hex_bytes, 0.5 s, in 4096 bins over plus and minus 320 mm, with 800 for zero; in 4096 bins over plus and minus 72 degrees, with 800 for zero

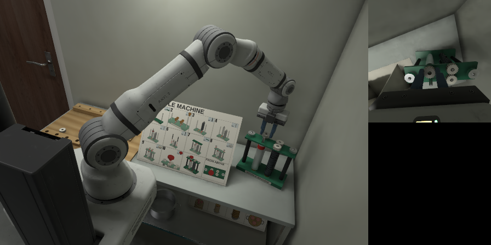R 388 609 821, 0 100 0, 83 0 -55, 28. Base. Camera 814, 4 57 82, 100 -6 0

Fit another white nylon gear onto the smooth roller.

800801841800800800FEC800800800
